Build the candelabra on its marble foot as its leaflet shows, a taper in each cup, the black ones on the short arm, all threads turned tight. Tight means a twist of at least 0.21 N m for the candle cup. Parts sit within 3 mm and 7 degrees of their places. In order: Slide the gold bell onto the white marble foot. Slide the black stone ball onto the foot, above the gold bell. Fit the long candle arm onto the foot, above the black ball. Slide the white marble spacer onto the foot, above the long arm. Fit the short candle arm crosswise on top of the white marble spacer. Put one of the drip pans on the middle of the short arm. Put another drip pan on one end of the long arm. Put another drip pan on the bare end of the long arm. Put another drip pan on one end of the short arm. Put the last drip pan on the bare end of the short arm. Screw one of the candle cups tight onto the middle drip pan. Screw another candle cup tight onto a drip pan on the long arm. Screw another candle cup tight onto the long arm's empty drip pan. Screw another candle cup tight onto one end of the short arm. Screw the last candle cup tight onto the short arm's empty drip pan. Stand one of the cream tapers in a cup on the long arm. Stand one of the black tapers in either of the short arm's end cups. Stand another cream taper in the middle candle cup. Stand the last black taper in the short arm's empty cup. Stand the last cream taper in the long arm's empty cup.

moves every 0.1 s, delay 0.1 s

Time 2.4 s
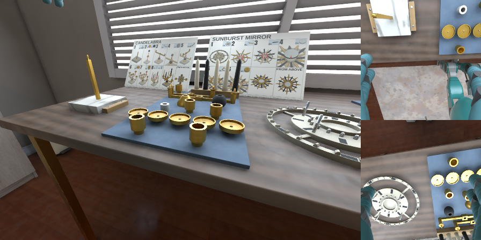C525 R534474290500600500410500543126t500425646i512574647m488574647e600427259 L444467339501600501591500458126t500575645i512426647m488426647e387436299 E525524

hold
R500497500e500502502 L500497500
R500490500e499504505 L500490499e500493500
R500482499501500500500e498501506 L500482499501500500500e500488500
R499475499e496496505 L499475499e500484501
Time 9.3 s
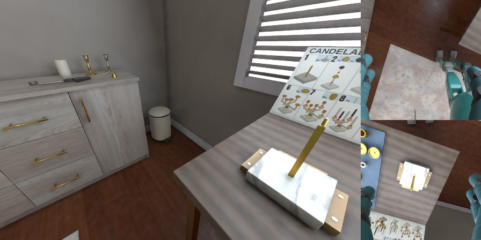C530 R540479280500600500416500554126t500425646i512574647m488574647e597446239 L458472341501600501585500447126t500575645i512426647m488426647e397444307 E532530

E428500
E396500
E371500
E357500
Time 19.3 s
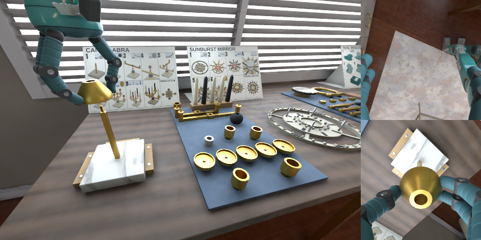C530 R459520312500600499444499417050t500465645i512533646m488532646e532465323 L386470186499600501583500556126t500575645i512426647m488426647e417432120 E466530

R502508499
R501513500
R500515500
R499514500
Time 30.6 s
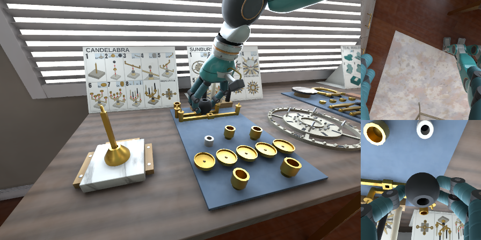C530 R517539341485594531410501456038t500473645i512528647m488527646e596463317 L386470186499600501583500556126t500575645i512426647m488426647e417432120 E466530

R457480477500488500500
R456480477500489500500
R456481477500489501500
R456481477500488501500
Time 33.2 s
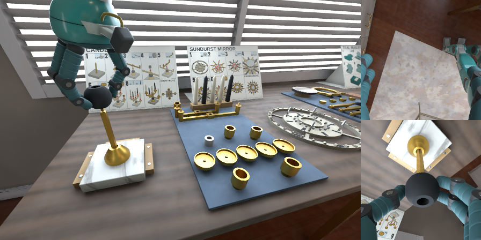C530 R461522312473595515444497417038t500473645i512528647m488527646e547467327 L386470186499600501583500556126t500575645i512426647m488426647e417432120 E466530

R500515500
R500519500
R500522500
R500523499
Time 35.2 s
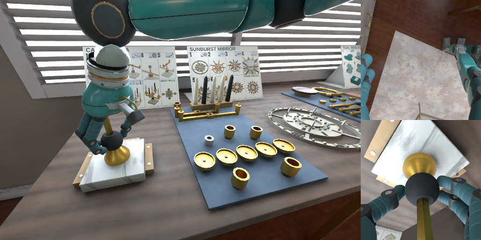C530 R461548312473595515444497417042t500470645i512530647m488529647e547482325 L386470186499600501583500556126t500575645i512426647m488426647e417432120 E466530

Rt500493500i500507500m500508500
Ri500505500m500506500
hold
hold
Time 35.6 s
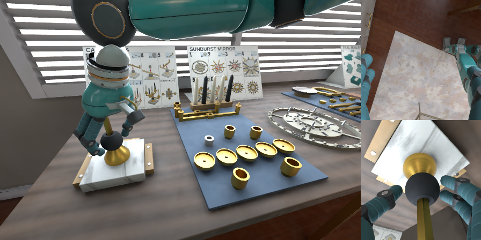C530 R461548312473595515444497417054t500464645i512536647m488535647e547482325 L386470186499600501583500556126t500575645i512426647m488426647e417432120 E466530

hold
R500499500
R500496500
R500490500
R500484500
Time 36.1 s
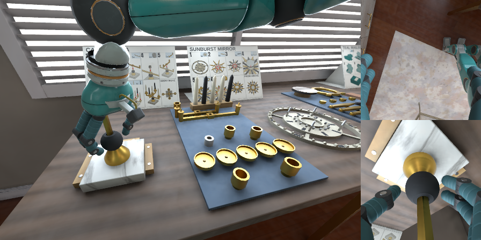C530 R461547312473595515444497417056t500463645i512537647m488536647e547481325 L386470186499600501583500556126t500575645i512426647m488426647e417432120 E466530

R500478500500503500500
R500474500500506499500
R500469500499511499500e493480501
R500466500498516498500
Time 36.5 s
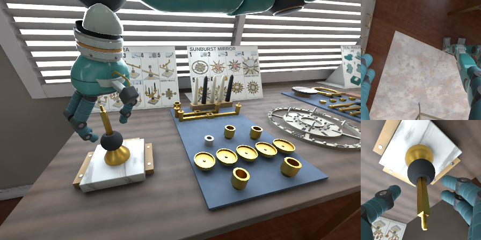C530 R461537312474595517439497421056t500463645i512537647m488536647e546477326 L386470186499600501583500556126t500575645i512426647m488426647e417432120 E466530

R502466500498518498500
R504470500498518498500
R510474502498519498500
R515480504498519498500
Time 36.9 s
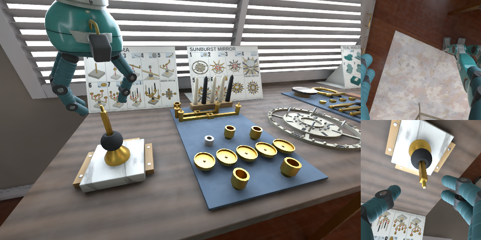C530 R462523312481596520420497440056t500463645i512537647m488536647e543469326 L386470186499600501583500556126t500575645i512426647m488426647e417432120 E466530

R522487505498518498500
R527493506498518498500
R532498507498518499500
R533500508497518499500
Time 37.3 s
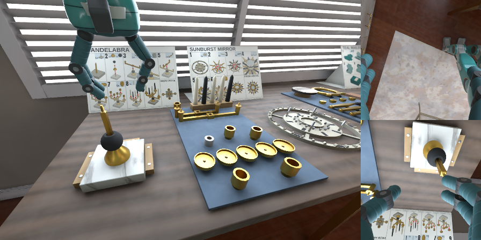C530 R473518315489597521406497465056t500463645i512537647m488536647e548465327 L386470186499600501583500556126t500575645i512426647m488426647e417432120 E466530

R533502510497518499500
R531504512497519499500
R529506514498519499500
R527509516498518500500
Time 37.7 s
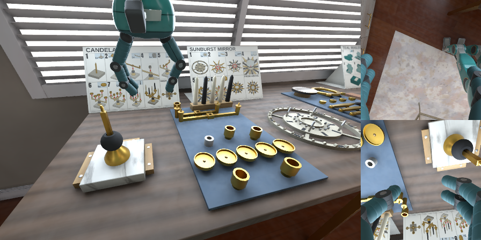C530 R487519319496598519400497492056t500463645i512537647m488536647e560465328 L386470186499600501583500556126t500575645i512426647m488426647e417432120 E466530

R525511519497518500500e525499498
R523513521497518501500
R520515523498518501500
R519516524498518501500
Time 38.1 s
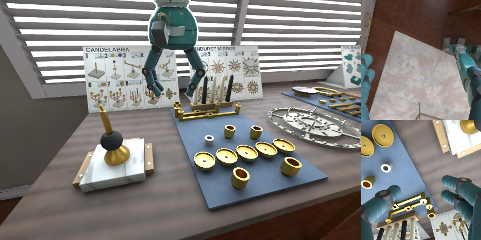C530 R498524327500599516402496520056t500463645i512537647m488536647e571465327 L386469186499600501583500556126t500575645i512426647m488426647e417432120 E466530

R519517525498518501500
R519517526498518501500
R519518526498519502500
R518518525498518502500
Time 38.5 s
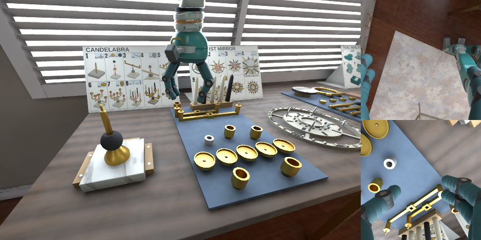C530 R506531338502599512411496546056t500463645i512537647m488536647e578467325 L386469186499600501583500556126t500575645i512426647m488426647e417432120 E466530

R518518526498518502500
R519517526498518501500
R519517525498518501500
R518518525498518502500
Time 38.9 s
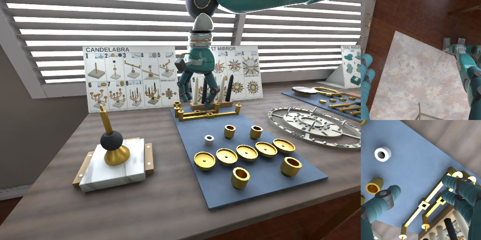C530 R515539349503600508427496569056t500463645i512537647m488536647e583470323 L386469186499600501583500556126t500575645i512426647m488426647e417432120 E466530

R518518526498518502500
R519518526498519501500e502504499
R519518525498519501500
R518517526498518502500
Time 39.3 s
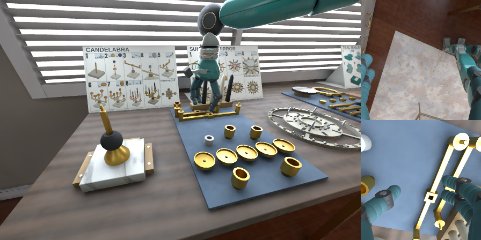C530 R523547361502600504450498586056t500463645i512537647m488536647e585473323 L386469186499600501583500556126t500575645i512426647m488426647e417432120 E466530

R518517524498517502500
R517515522498516501500
R512511517499512501500
R507507511500507501500
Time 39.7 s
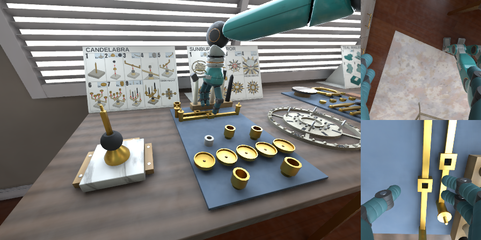C530 R531554370501600500473500596056t500463645i512537647m488536647e584477322 L386469186499600501583500556126t500575645i512426647m488426647e417432120 E466530

R504503505500503500500
hold
hold
R500502499t500504500i500496500m500496500
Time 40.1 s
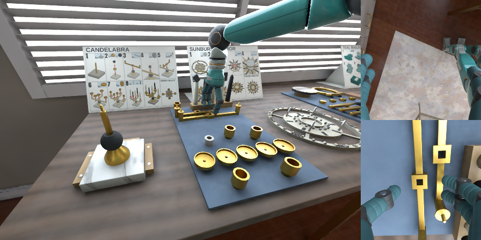C530 R532555372500600500477500597056t500463645i512537647m488536647e584478322 L386469186499600501583500556126t500575645i512426647m488426647e417432120 E466530

R501504498500501500500t500512500i500488500m500488500
R501505497i500488500m500488500
R500505497t500506499i500495499m500495499
R500505498t500502500i500497500m500498500
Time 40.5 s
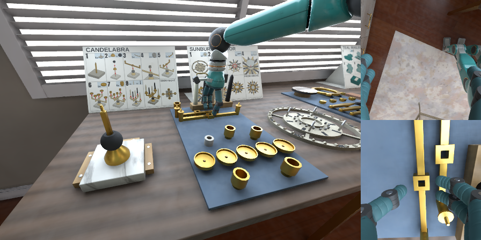C530 R532557371500600500478500598036t500473645i512527647m488527647e584478322 L386469186499600501583500556126t500575645i512426647m488426647e417432120 E466530

R500505499t500506499i500495499m500496499
R500504500500501500500t500515496i500488497m500488497
R500504500t500503500i500498500m500498500
R500504500t500496501i500502501
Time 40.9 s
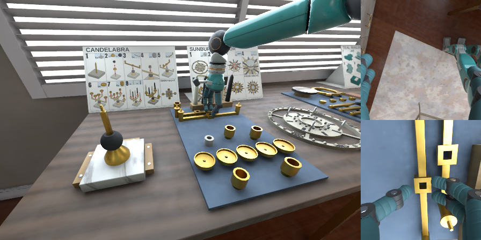C530 R532559371500600500479500598020t500482643i512520645m488520645e584479322 L386469186499600501583500556126t500575645i512426647m488426647e417432120 E466530

R500504500
hold
hold
hold
R500502500
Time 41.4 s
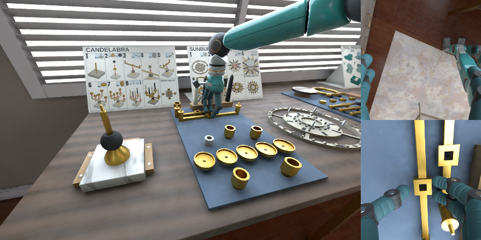C530 R532560371500600500479500598031t500475645i512523647m488523646e584480322 L386469186499600501583500556126t500575645i512426647m488426647e417432120 E466530

R500503500
R500504499501499500500
R501503498
R501503497500500500500
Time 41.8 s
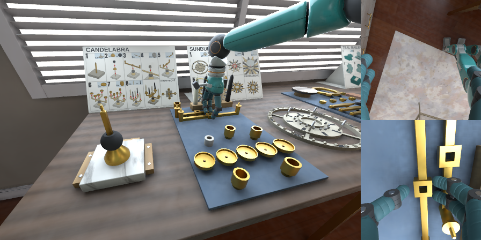C530 R532561371500600501478499597031t500475645i512524647m488524646e584481322 L386469186499600501583500556126t500575645i512426647m488426647e417432120 E466530

R500502497
R500502498
hold
hold
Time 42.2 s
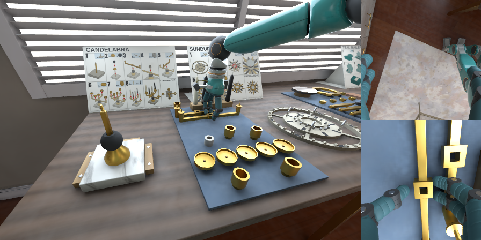C530 R533562370500600500478500598031t500475645i512524647m488524646e585481322 L386469186499600501583500556126t500575645i512426647m488426647e417432120 E466530

hold
Rt500507500i500491500m500492500
Rt500502500i500498500m500499500
Rt500509497i500492497m500493498
Rt500517492i500487494m500488495
Rt500523489i500482492m500482493
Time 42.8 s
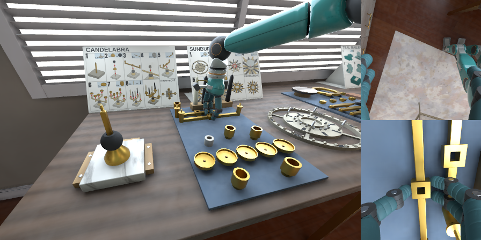C530 R533562370500600500478500598024t500479645i512520646m488521646e585481322 L386469186499600501583500556126t500575645i512426647m488426647e417432120 E466530

hold
R500495500t500523490i500481493m500481493
R500490500
R496483498t500522490
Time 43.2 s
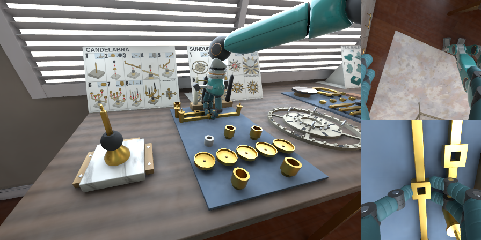C530 R533562370500600500478500598020t500482643i512519645m488519645e585481322 L386469186499600501583500556126t500575645i512426647m488426647e417432120 E466530

R489478492
R479475485
R470477477e492489504
R463478473
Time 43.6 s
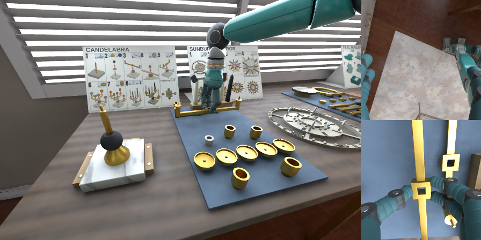C530 R528553367500600501478499598020t500482644i512519646m488519645e585477322 L386469186499600501583500556126t500575645i512426647m488426647e417432120 E466530

R462479472
R462479472
R462478473
R462478473
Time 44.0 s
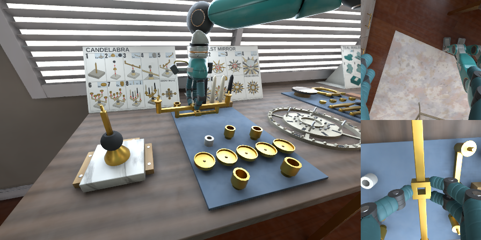C530 R512544355500600501478499598020t500482644i512519646m488519645e579474324 L386470186499600501583500556126t500575645i512426647m488426647e417432120 E466530

R462478472
R462479472e471494505
R462479472e469493504
R462479472499500500500e467494502
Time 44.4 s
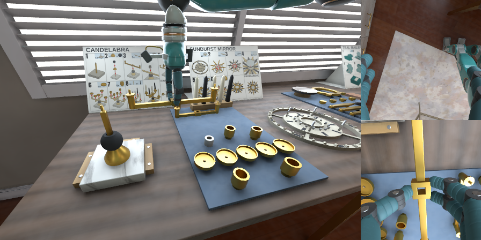C530 R495535343500600501478499598020t500482644i512519646m488519645e567473327 L386470186499600501583500556126t500575645i512426647m488426647e417432120 E466530

R462478473e465494501
R462478473
R462479472
R463479473
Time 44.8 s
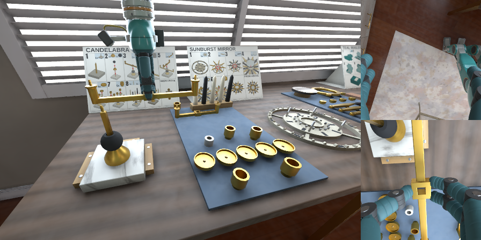C530 R478526331500600500478500598020t500482644i512519646m488519645e552470327 L386470186499600501583500556126t500575645i512426647m488426647e417432120 E466530

R465480474
R472484479
R481489486
R490494493
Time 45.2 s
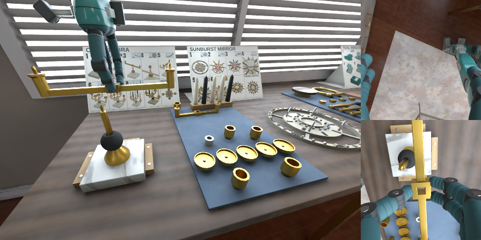C530 R463518320500600500478500598020t500482644i512519646m488519645e537467325 L386470186499600501583500556126t500575645i512426647m488426647e417432120 E466530

hold
hold
R500500500
hold
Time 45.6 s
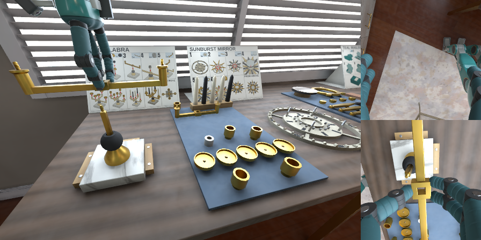C530 R460516318500600500478500598020t500482644i512519646m488519645e534467324 L386470186499600501583500556126t500575645i512426647m488426647e417432120 E466530

R500501497
R500504491501501500500
R500506487
R501507486
R501507489501500501500
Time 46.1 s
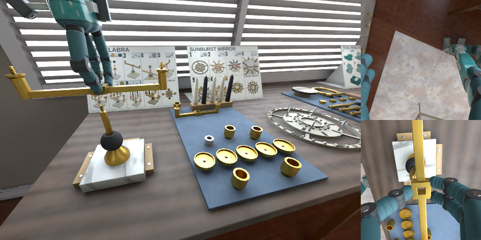C530 R460518315500600501479499598020t500482644i512519646m488519645e534468324 L386470186499600501583500556126t500575645i512426647m488426647e417432120 E466530

R500506493
R500508496
R500513498e500503500
R500514500
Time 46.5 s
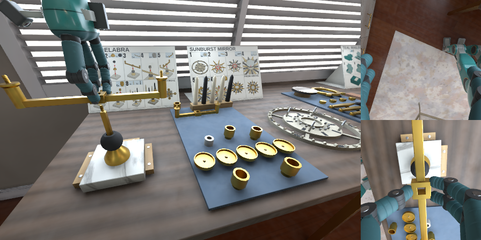C530 R460521312499600502479498598020t500482644i512519646m488519645e534470324 L386470186499600501583500556126t500575645i512426647m488426647e417432120 E466530

R500510501
R500509500
R500509500
R500510500
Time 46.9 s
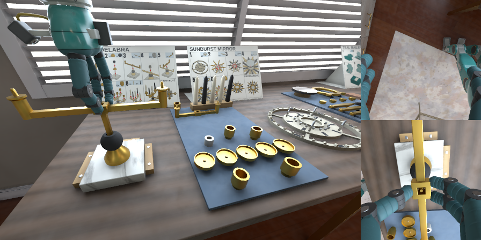C530 R460526312499600502479498598020t500482644i512519646m488519645e534472324 L386470186499600501583500556126t500575645i512426647m488426647e417432120 E466530

R500510500
R500510500
R500510500
R500510500
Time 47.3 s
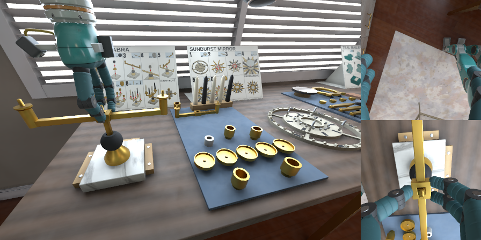C530 R460531312499600501479498598020t500482644i512519646m488519645e534474324 L386470186499600501583500556126t500575645i512426647m488426647e417432120 E466530

R500510500
R500510500
R500510500
R500509500
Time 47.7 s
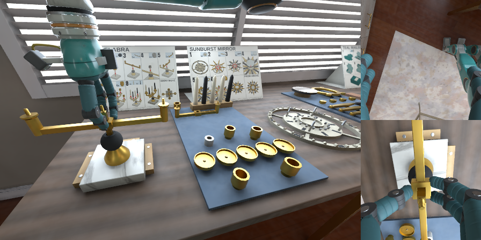C530 R460536312499600501479498598020t500482644i512519646m488519645e534477323 L386470186499600501583500556126t500575645i512426647m488426647e417432120 E466530

R500509499
R500507499
R500503500
hold
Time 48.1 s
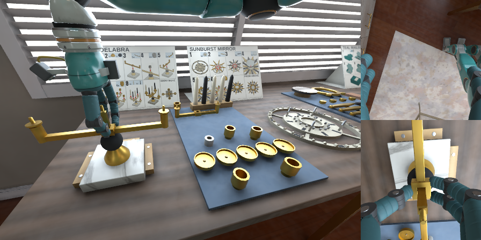C530 R460540312499600501479498598020t500482644i512519646m488519645e534479323 L386470186499600501583500556126t500575645i512426647m488426647e417432120 E466530

hold
R500500500t500511496i500490497m500490497
Rt500499500i500499500m500499500
Rt500499500i500501500m500501500
Rt500498500i500503500m500503500
Rt500497500i500504500m500504500
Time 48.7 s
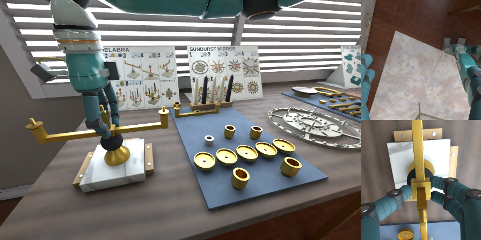C530 R460540312499600502479498598024t500479644i512520646m488520646e534479323 L386470186499600501583500556126t500575645i512426647m488426647e417432120 E466530

hold
hold
Rt500497500i500502500m500502500
R500496500t500497501i500502500
R500489500t500497501i500502500m500502500
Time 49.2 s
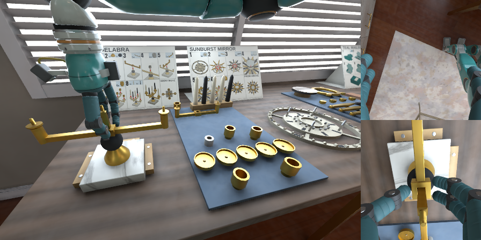C530 R460540312499600501479498598030t500476644i512524646m488524646e534479323 L386470186499600501583500556126t500575645i512426647m488426647e417432120 E466530

R502479501500496500500t500498501
R507470502500490499500t500498501m500501501
R519471505500486499500m500501501
R536482510500484500500
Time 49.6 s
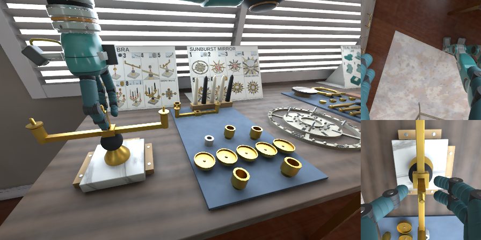C530 R462531312499600501473498596035t500473645i512526646m488526646e535475324 L386470186499600501583500556126t500575645i512426647m488426647e417432120 E466530

R548492514499483500500i500501500e548490509
R551494515499483499500
R550494515500483499500
R550495514499483499500
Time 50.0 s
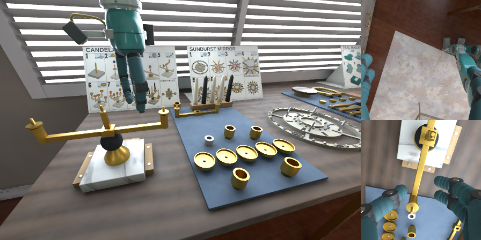C530 R480526317499600501450498586037t500472646i512526646m488527647e554470327 L386470186499600501583500556126t500575645i512426647m488426647e417432120 E466530

R549498514499483500500
R548503513500483500500
R544511512500483499500
R538520511500482499500
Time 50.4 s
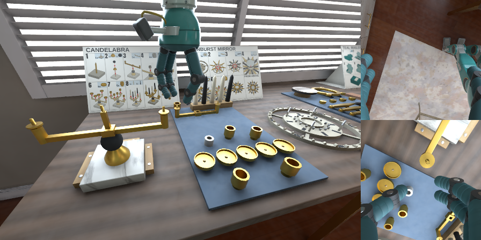C530 R502525323499600501429499570037t500472646i512527646m488527647e577467325 L386470186499600501583500556126t500575645i512426647m488426647e417432120 E466530

R532531510500482499500
R526540508500482500500
R521544506500483500500e515509494
R519545505500484500500
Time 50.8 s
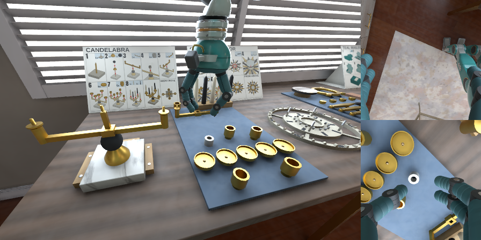C530 R516538327499600500413499549037t500472646i512527646m488527647e590469321 L386470186499600501583500556126t500575645i512426647m488426647e417432120 E466530

R515537505500487500500
R510525503500492500500
R504514501500496500500
R501506500500498500500
